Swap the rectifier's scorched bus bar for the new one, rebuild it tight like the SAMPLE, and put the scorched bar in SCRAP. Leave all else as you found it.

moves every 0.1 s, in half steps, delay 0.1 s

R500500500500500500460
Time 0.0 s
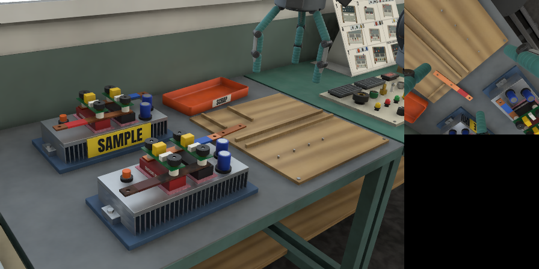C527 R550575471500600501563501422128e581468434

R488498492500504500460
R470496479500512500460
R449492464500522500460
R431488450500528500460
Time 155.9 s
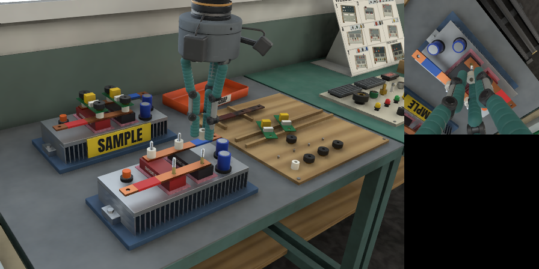C527 R504588422500600500563500422015e548480403

R500532500
R500536500
R500534500
R500534500
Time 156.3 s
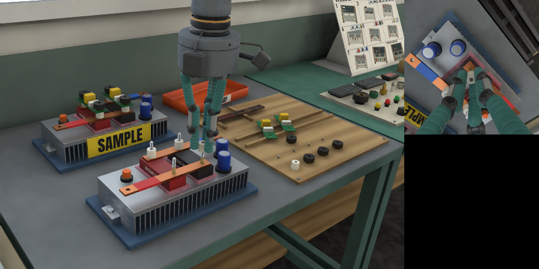C527 R504595422500600500563500422015e546483404

R500530500
R500524500
R500514500
hold
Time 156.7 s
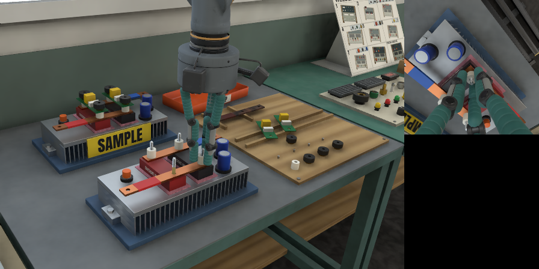C527 R504601422500600500563500422015e543486405

hold
R500502500499500498520
hold
R500502500500500500500
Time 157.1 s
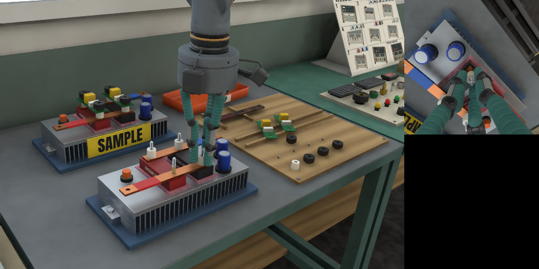C527 R504601422500600500563500422018e543486405

hold
R500498500
hold
R498492501
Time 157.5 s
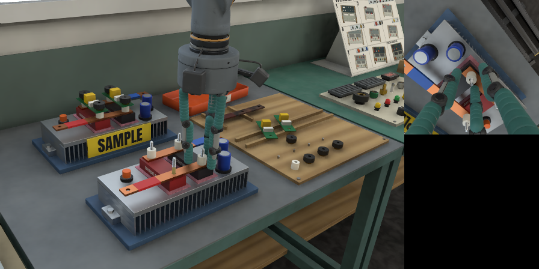C527 R504601422500600500563500422036e543486405

R500478500
R500462500
R500450500
R509446507
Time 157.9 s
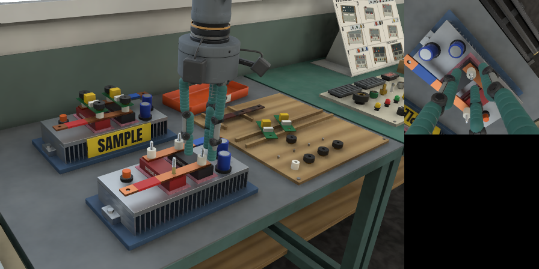C527 R504595422500600500563500422036e545484404

R527452519
R552468533
R575490548
R589508557
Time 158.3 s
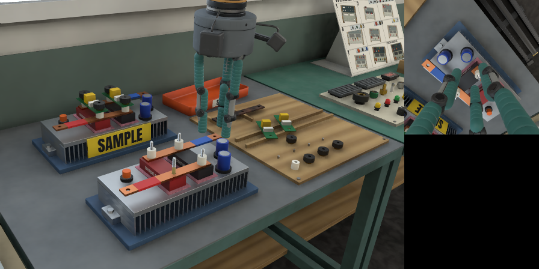C527 R512587427499600500563500422036e552477404

R592522558
R589530557
R589536555
R586540554
